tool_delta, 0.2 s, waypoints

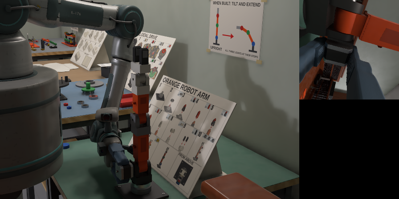R -73 461 974, 32 0 -95, 0 -100 0, 41. Base. Camera 567, 0 27 96, 100 0 0

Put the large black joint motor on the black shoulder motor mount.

R505501499500500500490 B500500500
